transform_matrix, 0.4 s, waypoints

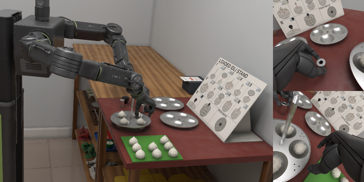R 538 -221 82, -4 6 -100, 84 54 0, 33, tips 12 8 104, 13 70 106, 5 37 62, -8 34 53, -18 34 47. L 537 3 44, 6 -47 -88, -99 -14 0, 10, tips 13 -24 105, 13 -56 105, 5 -37 62, -8 -34 55, -18 -33 50. Base. Camera 463 -1672 703, 2 94 -33, 100 1 9
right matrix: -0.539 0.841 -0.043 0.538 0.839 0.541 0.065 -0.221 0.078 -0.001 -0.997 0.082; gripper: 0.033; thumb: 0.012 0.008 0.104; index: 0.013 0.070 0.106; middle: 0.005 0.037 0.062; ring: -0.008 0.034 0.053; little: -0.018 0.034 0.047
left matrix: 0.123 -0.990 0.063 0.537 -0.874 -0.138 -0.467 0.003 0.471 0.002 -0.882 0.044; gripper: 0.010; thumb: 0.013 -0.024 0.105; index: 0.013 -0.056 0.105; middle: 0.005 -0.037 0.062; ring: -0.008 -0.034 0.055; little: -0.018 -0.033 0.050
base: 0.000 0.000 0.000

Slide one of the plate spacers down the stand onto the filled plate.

right matrix: -0.568 0.813 -0.133 0.552 0.789 0.583 0.193 -0.306 0.234 0.004 -0.972 0.104; ring: -0.008 0.034 0.055; little: -0.017 0.033 0.050
left matrix: 0.122 -0.990 0.064 0.526 -0.874 -0.138 -0.466 -0.019 0.470 0.001 -0.883 0.126; gripper: 0.000; thumb: 0.014 -0.036 0.101; index: 0.014 -0.044 0.102; middle: 0.005 -0.037 0.057; ring: -0.008 -0.034 0.051; little: -0.017 -0.033 0.047
